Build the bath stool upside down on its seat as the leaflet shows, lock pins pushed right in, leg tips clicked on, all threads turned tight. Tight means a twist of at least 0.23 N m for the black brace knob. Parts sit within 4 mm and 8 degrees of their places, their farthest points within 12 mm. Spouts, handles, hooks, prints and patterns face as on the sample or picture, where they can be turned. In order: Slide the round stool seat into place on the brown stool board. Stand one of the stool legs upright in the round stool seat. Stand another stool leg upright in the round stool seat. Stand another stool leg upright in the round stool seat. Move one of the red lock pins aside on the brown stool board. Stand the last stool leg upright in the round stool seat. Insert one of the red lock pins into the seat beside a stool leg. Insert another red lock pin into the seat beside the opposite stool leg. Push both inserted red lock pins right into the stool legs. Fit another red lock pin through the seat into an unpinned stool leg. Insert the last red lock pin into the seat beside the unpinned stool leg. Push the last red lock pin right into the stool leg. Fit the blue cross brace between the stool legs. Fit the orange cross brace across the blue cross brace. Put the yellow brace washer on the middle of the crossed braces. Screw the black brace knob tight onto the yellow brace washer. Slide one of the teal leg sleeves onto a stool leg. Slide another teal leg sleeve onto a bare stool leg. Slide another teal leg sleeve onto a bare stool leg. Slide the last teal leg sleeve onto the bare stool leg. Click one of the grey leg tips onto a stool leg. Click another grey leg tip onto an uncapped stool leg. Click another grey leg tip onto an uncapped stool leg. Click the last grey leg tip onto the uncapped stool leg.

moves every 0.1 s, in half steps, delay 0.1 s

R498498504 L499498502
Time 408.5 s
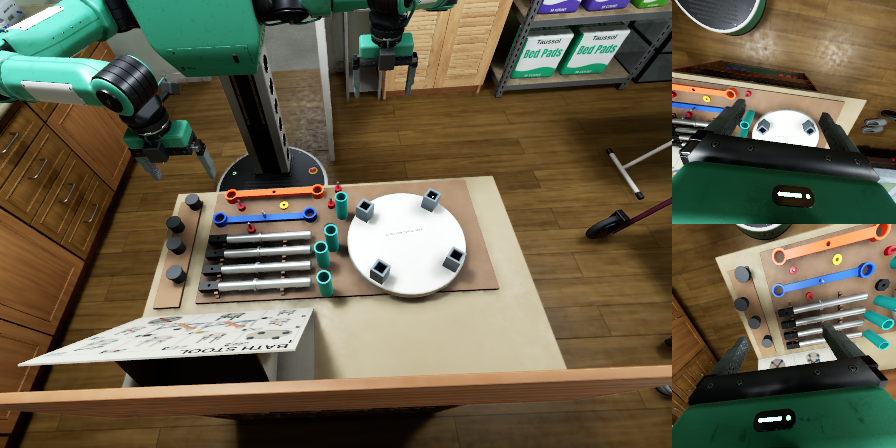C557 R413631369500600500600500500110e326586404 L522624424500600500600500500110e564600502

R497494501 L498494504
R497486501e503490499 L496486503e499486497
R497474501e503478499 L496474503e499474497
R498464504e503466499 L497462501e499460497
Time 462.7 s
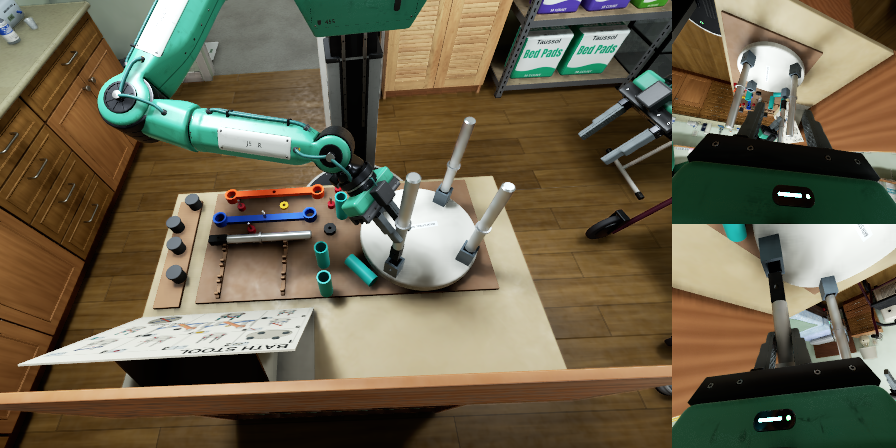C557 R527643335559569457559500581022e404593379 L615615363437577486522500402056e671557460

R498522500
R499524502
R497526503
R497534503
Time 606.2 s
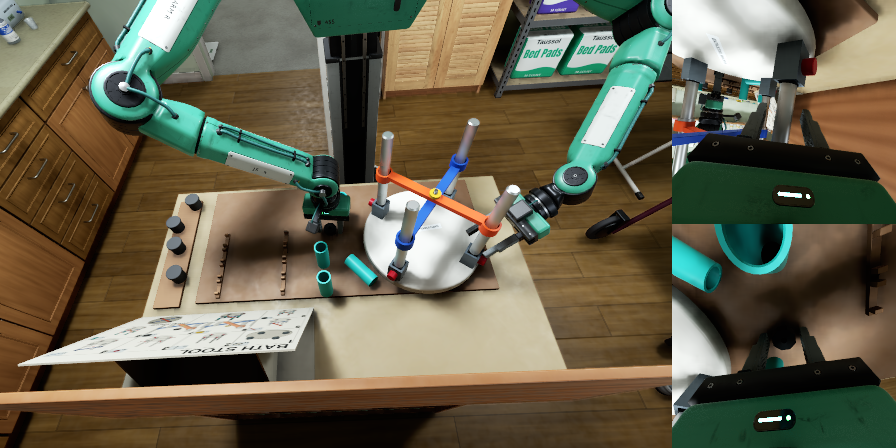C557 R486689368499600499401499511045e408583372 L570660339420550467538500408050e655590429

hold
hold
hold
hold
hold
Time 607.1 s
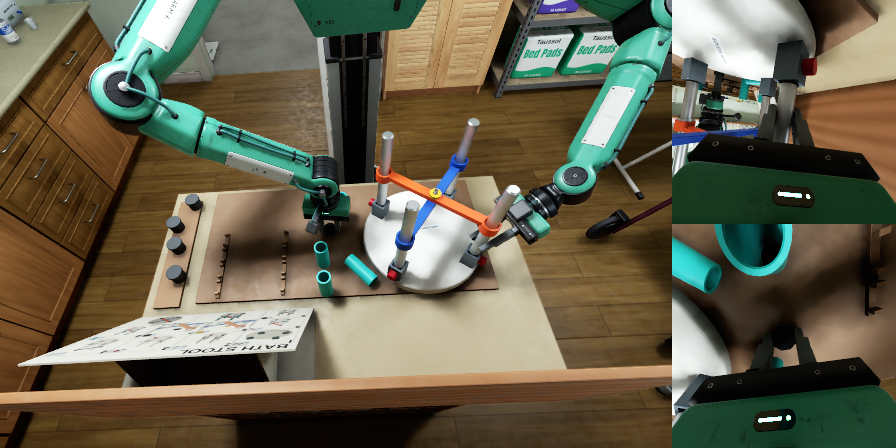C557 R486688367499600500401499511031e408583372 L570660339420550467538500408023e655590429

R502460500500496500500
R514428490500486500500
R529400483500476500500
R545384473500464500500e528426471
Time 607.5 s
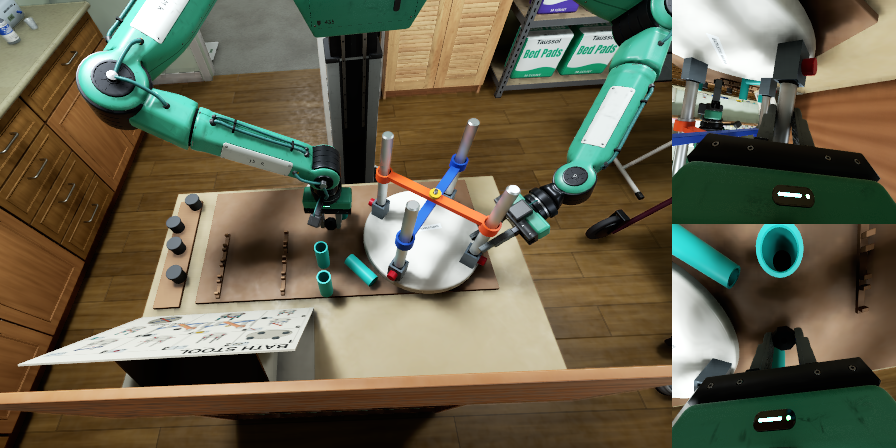C557 R488678366499600499400499504031e407578371 L570660339420550467538500408023e655590429

R555380466500454500500e536418469
R560378461500448500500e542420471
R558380461500448500500e540426478
R561380462500450500500
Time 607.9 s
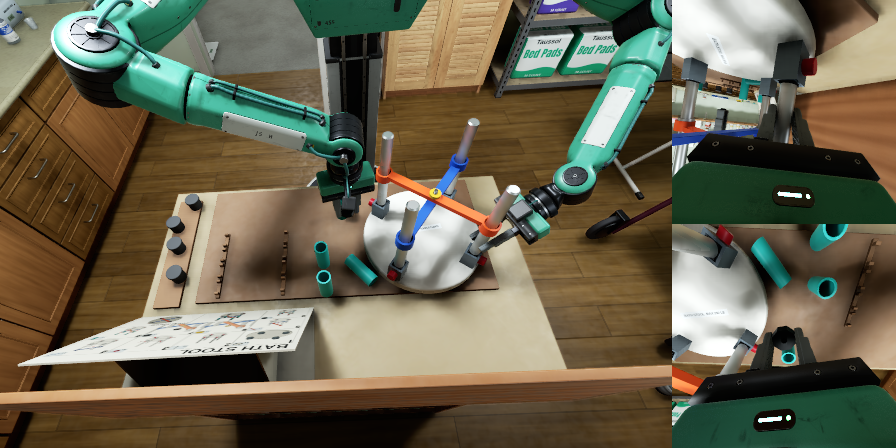C557 R500653358499600499404499471031e414562365 L570660339420550467538500408023e655590429

R566382467500448498500
R584400481500444498500
R603420499498442500500e594464481
R620454520498442500500e613478483
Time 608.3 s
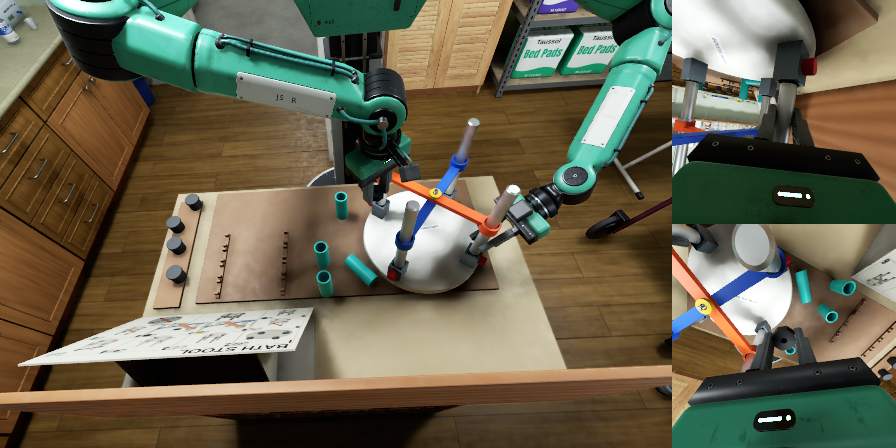C557 R517630352500600500423500436031e424549362 L570660339420550467538500408023e655590429

R625480533500448498500
R610502537500456498500
R582514531500466498500
R546526520500482498500
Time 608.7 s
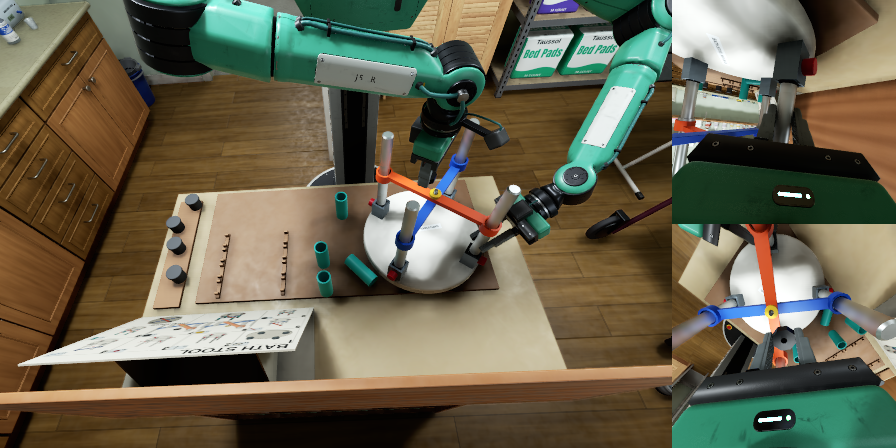C557 R541627359500600499450499413031e448548359 L570660339420550467538500408023e655590429

R516530508500494498500
R501522504
R499508502
hold
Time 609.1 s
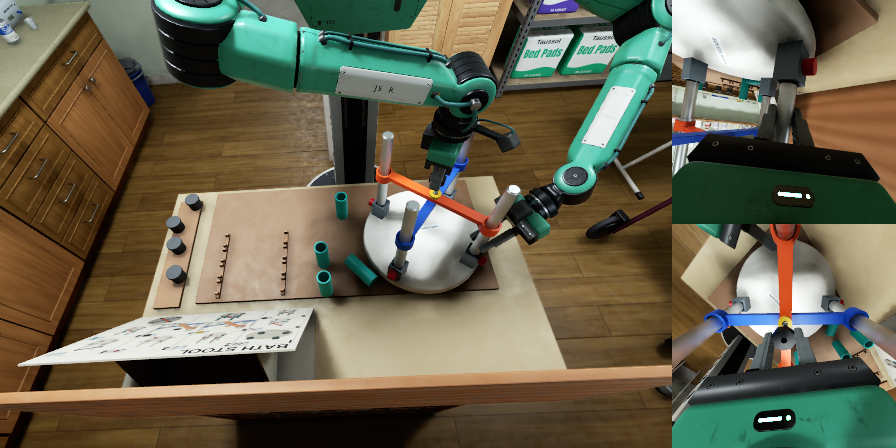C557 R546632360501600499455500411031e454552359 L570660339420550467538500408023e655590429

R499500502
hold
hold
R496498501
hold
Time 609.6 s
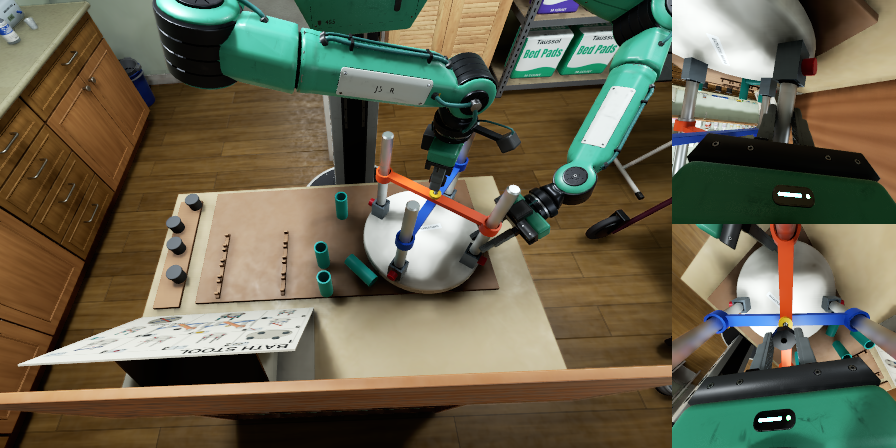C557 R546632360501600499455500411031e455553359 L570660339420550467538500408023e655590429

R497498503500498500500
R499498502e506496499
hold
hold
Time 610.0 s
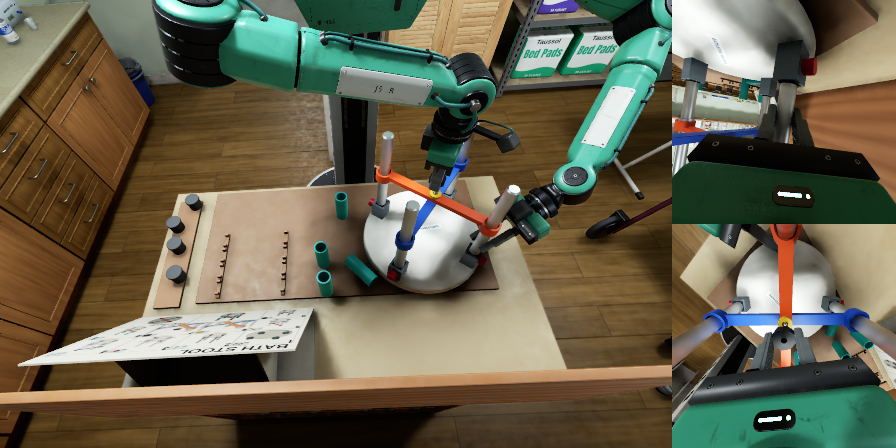C557 R546632360500600499456500410031e455552359 L570660339420550467538500408023e655590429

R500506500
R501514498499500502500
R501520496
R501520498
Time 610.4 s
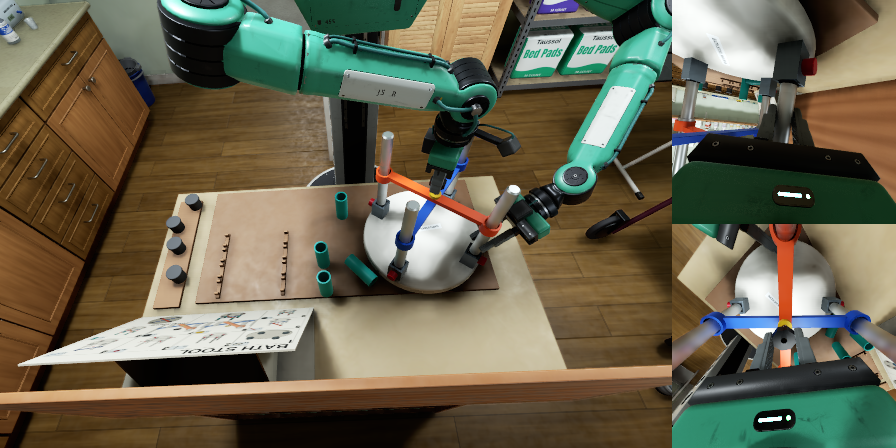C557 R546634359499600499456499410031e456553359 L570660339420550467538500408023e655590429

R500520500
R499516502
R497516503
hold
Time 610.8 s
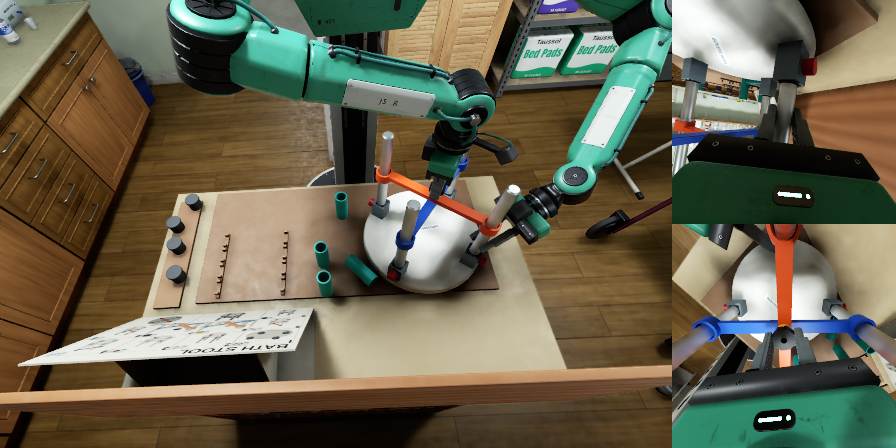C557 R547638359499600499456499410031e457555360 L570660339420550467538500408023e655590429

hold
hold
R499504502500526500508
R497504503500554502500e506502501
R497504505500580502500
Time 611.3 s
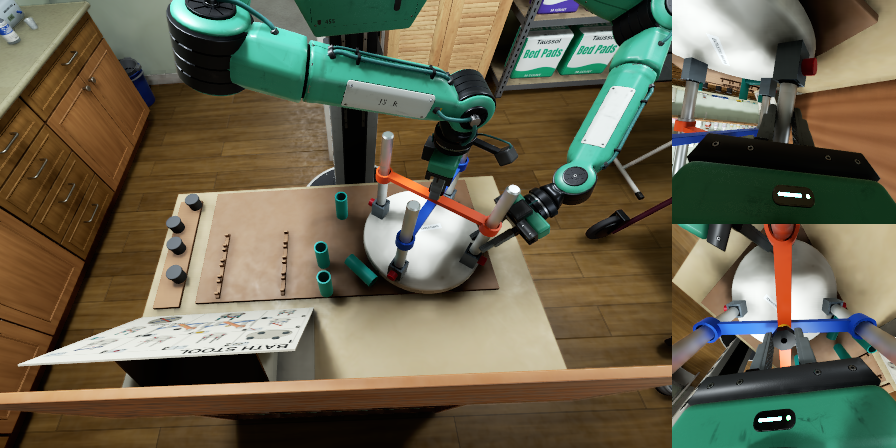C557 R546638359499600499450499413031e457556360 L570660339420550467538500408023e655590429

R497504505500598500500
R497504505500606502500e504508501
R497504503502606501500
R497504505502606501500e500506500
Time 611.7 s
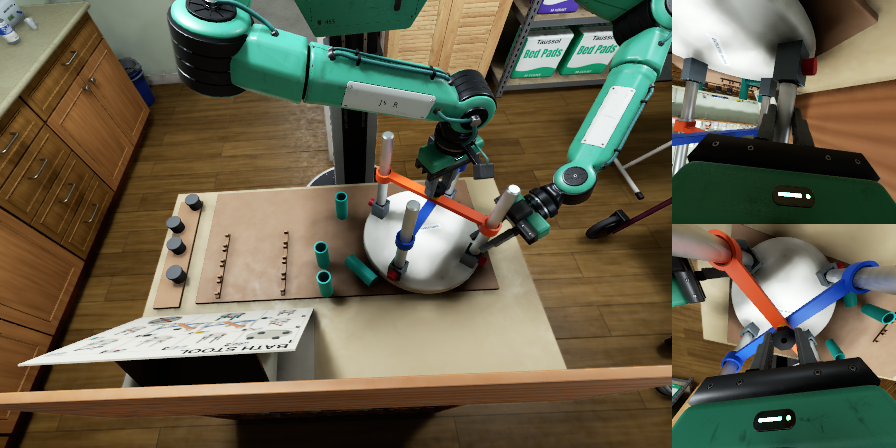C557 R546638359499600500408499462031e457556360 L570660339420550467538500408023e655590429

R497504505502606501500
R497504505502608501500
R497504505502608501500e498504500
R497504505502606501500
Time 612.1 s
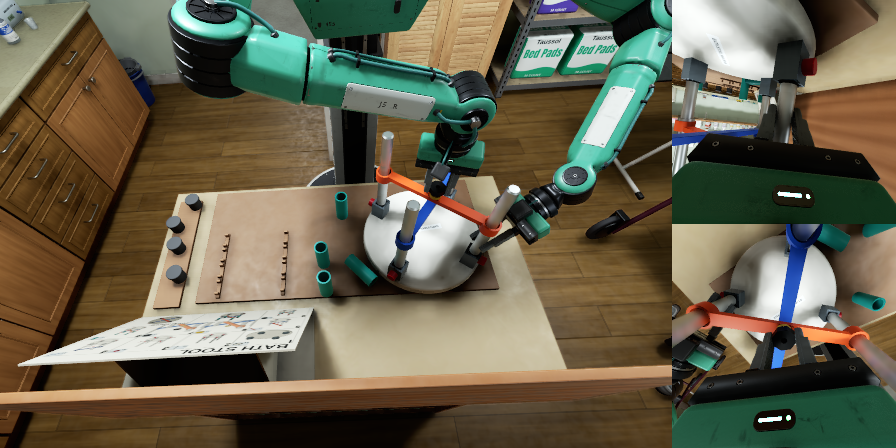C557 R546638359499600501407499537031e457557360 L570660339420550467538500408023e656590429

R497504505502606501500
R497502505502608500500e500508500
R497502505502608500500
R499502504504606501500
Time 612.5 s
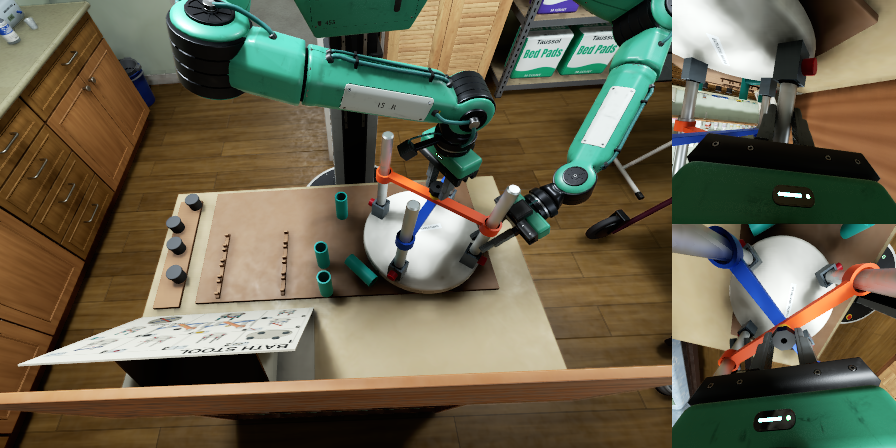C557 R546638359500600501459499591031e456557359 L570660339420550467538500408023e655590429

R499502504504606501500e498508500
R499502504502608500500
R497502505502608500508
R497502505504608499500e498512500
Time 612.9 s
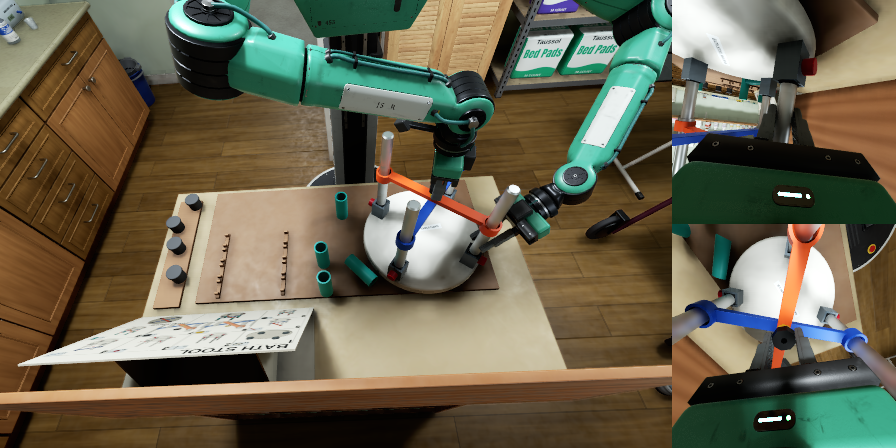C557 R547638359501600500534500594031e456557360 L570660339420550467538500408023e655590429

R499502504504606499500
R499502502502606500500e498506500
R499502502502608500500
R499502502502608500500e498508500
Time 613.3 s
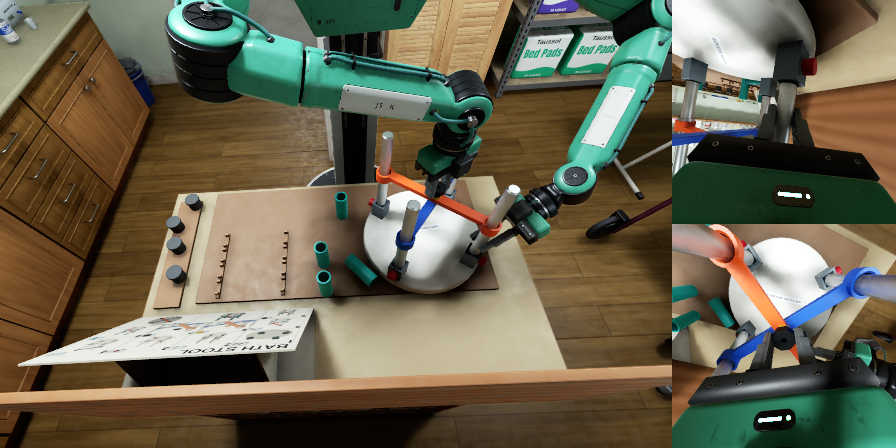C557 R547638359501600499590499544031e456558360 L570660339420550467538500408023e655590429

R499502502501608498500
R499502502501606498500e498510500
R499502502502608500500
R499502502502608500500e504510501
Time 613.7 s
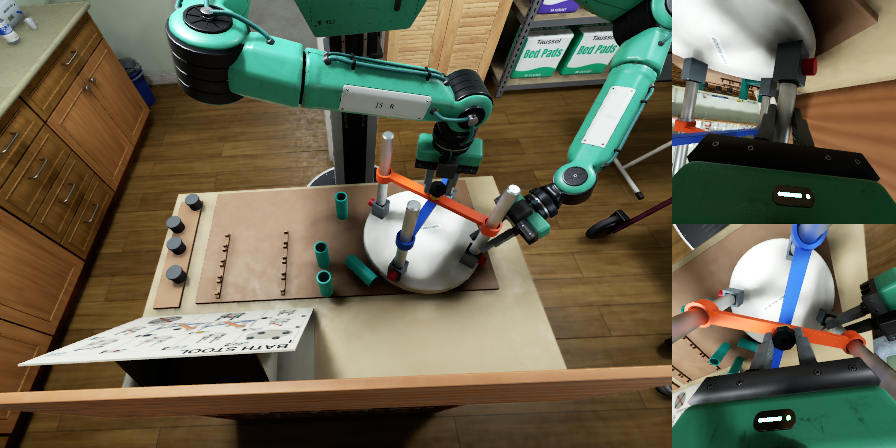C557 R547638359501600498595499469031e455559360 L570660339420550467538500408023e655590429

R499502502501604498500
R497502503501590498500e498508500
R497502503502570500500
R499502502500540500500
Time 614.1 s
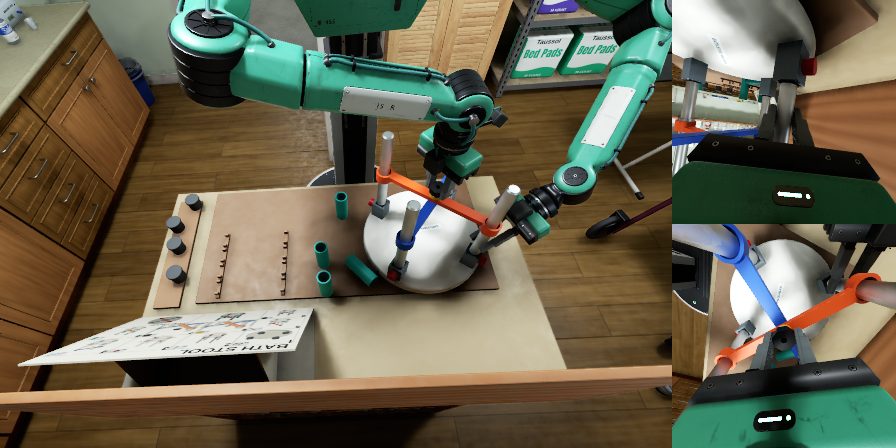C557 R547638359500600498551498414031e455560360 L570660339420550467538500408023e655590429

R499502502500516500500
hold
hold
R497502503500500500512
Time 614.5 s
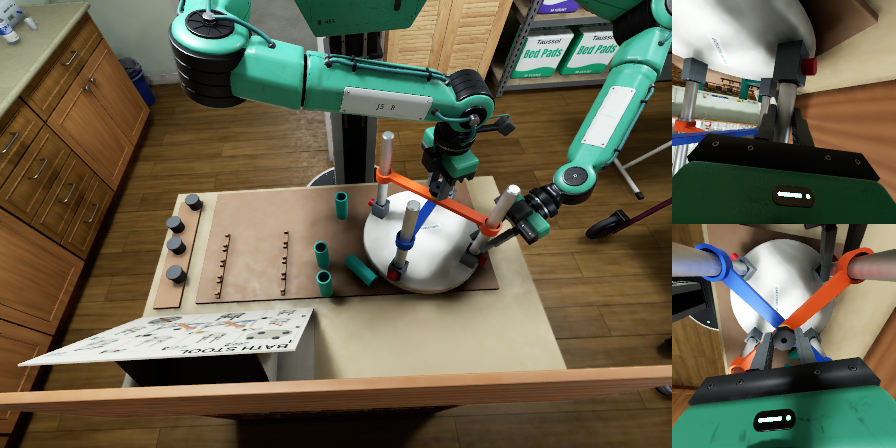C557 R547638359500600498534498406031e456560360 L570660339420550467538500408023e655590429

hold
R499500502
hold
R499496502500496498500
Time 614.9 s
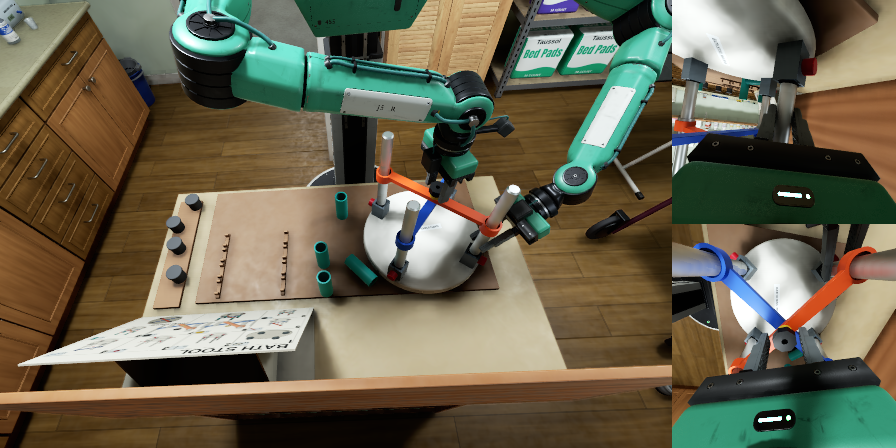C557 R547639359500600498534498406043e456561360 L570660339420550467538500408023e655590429

R496498501500474498500
R496498501500448500500e502494500
R499498502500422500500
R500496502500404498500
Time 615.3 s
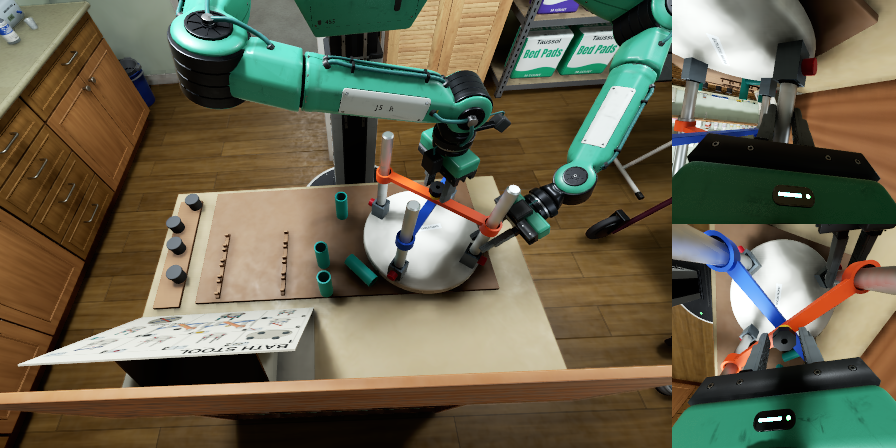C557 R546639359500600498551498414043e455560360 L570660339420550467538500408023e655590429

R499498502500396498500e500500500
R497498503498394499500
R499498502498394500500e506494501
R499500502500394500500
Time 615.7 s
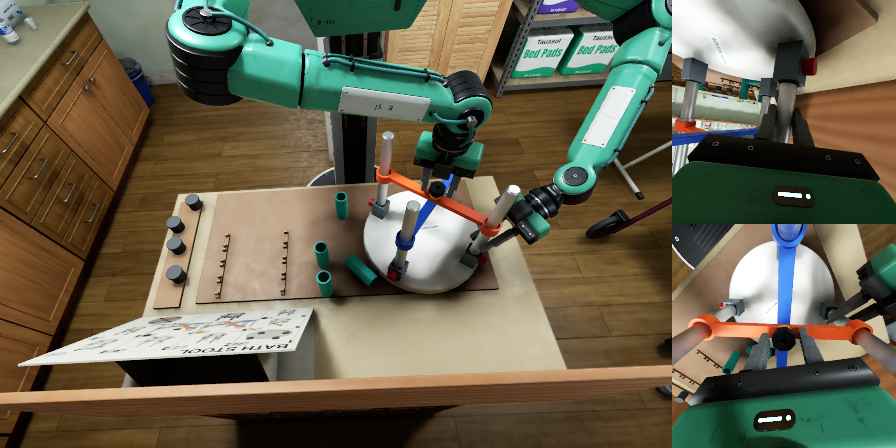C557 R547638359502600499595498470043e455559360 L570660339420550467538500408023e655590429

R499498502500394498500e502496500
R497498503500394498500
R496496501498394500500
R498498500498394500500e506496501
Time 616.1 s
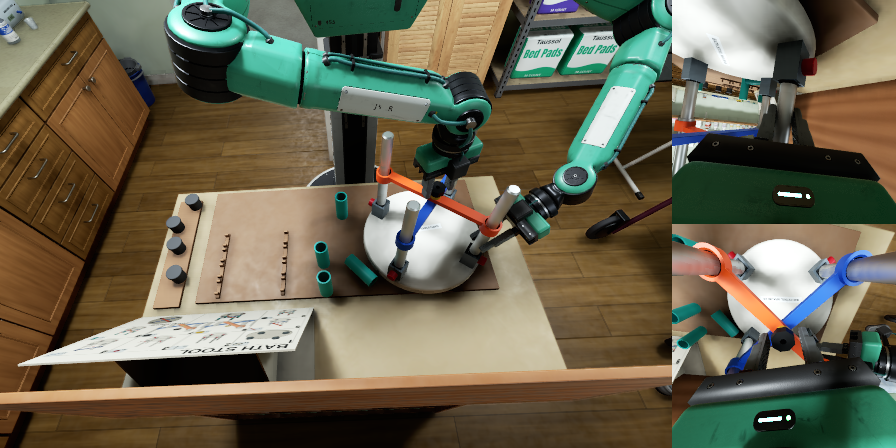C557 R547639359502600501589498545043e455558359 L570660339420550467538500408023e655590429

R499500502500394498500
R499498502500394498500
R497498503498394499500e506500501
R497498503498394499500
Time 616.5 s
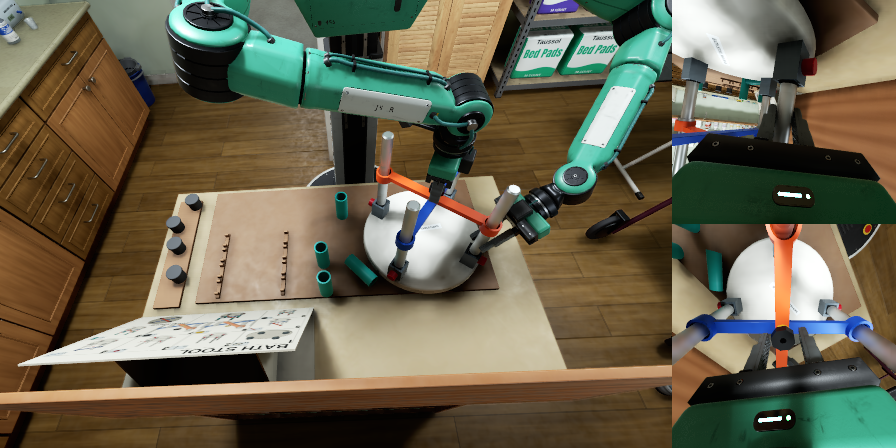C557 R547639359501600502532498595043e456558360 L570660339420550467538500408023e655590429

R497498503498394500500
R497498503500394500500e506498501
R499498502500394498500
R498496500498394499500
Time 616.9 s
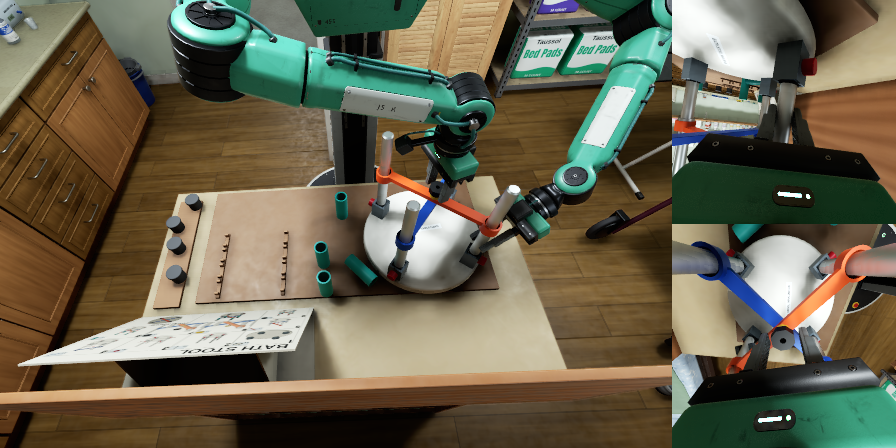C557 R546639359499600502457498590043e457557360 L570660339420550467538500408023e655590429

R498498500498394499500e506496501
R499498502500394498500
R499498502500394500500
R497498503498394500500e506498501
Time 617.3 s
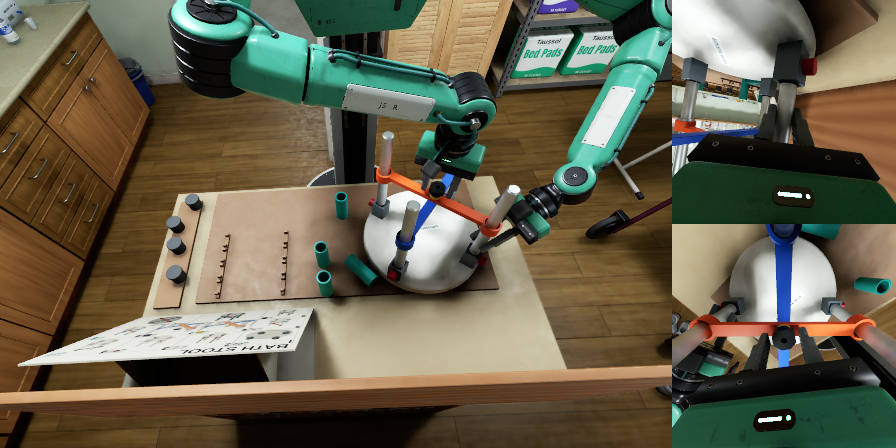C557 R547638359499600501406498534043e457556360 L570660339420550467538500408023e655590429

R498498500498394499500
R498498500500394498500e500494500
R497498503500394498500
R499498502500396498500
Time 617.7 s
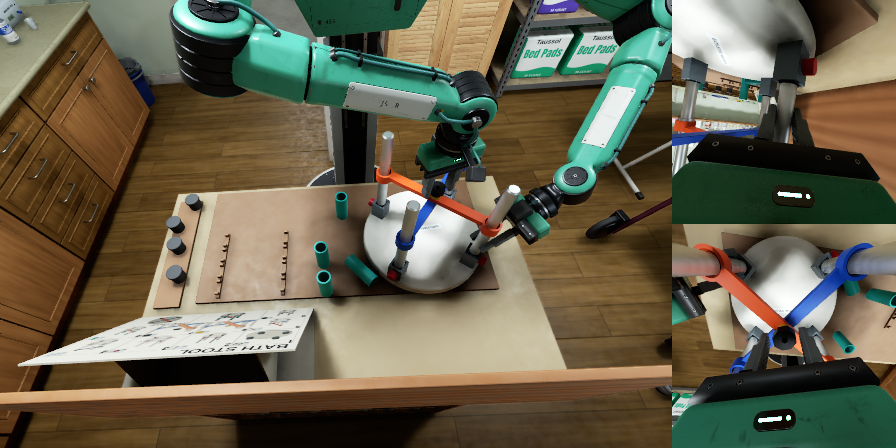C557 R546638359498600500409498459043e458556360 L570660339420550467538500408023e655590429

R498498500498410500500e500498500
R498498500498432500500
R499498502500462500500
R499498502500486500500
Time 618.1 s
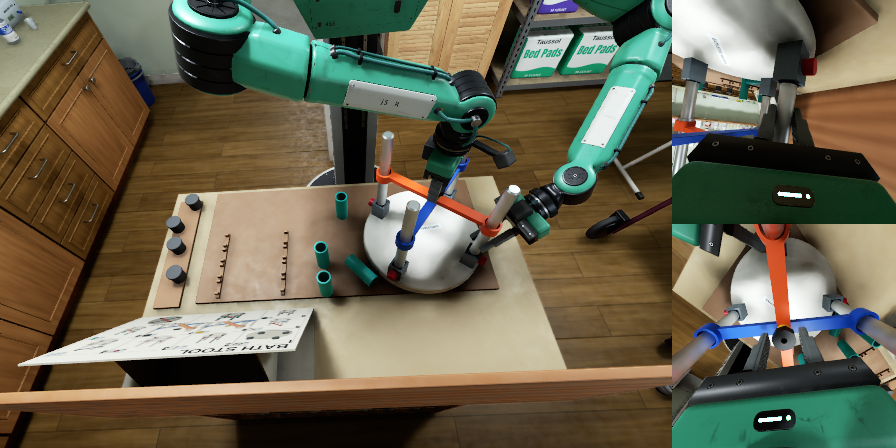C557 R546638359498600498452498412043e458555360 L570660339420550467538500408023e656590429

hold
hold
R498498500500500498497
R498498500500500498496
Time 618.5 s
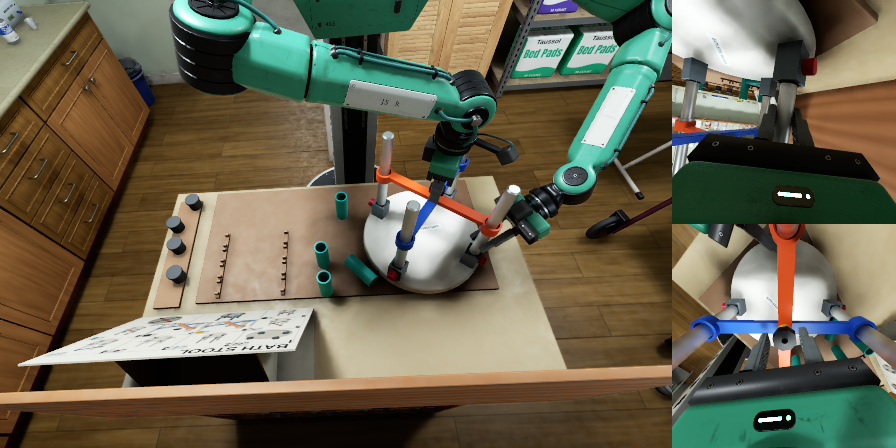C557 R547638359498600499458498409043e458555360 L570660339420550467538500408023e656590429

R497498503
R497498503500500500497
hold
R498498500500500500497
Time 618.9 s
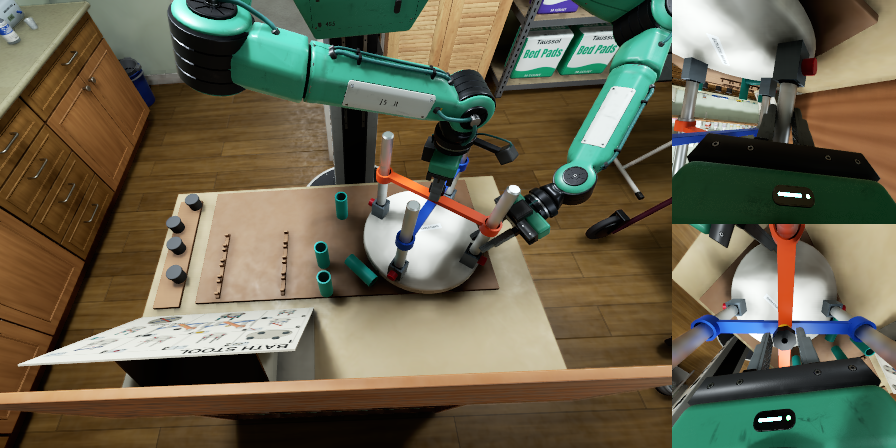C557 R546638359499600498458498409036e457555360 L570660339420550467538500408023e656590429

R499498502
R499498502500500500497
hold
hold
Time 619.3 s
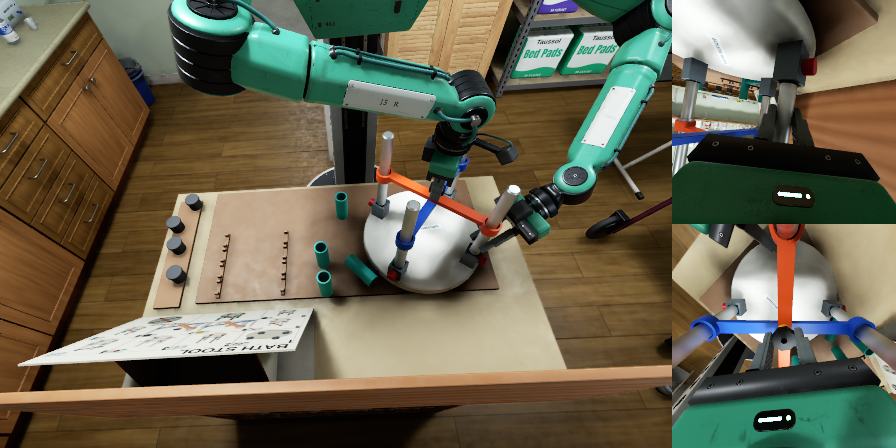C557 R547638359499600499458498409031e457555360 L570660339420550467538500408023e656590429

R499498502500504500500
R499498502500526500500
R497498503500552500500
R497498503500578500500e500502500
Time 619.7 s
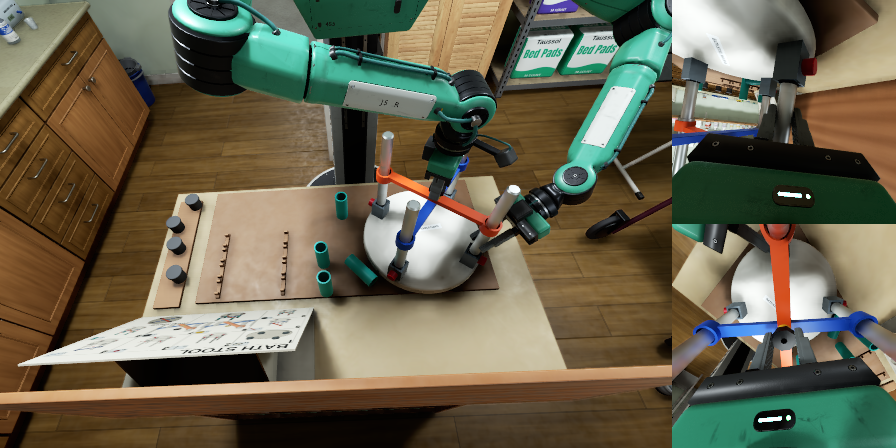C557 R547638359499600499447498415031e458556360 L570660339420550467538500408023e656590429

R497498503502596500500
R499498502502604501500
R499498502502606501500e504504501
R499498502500608500500
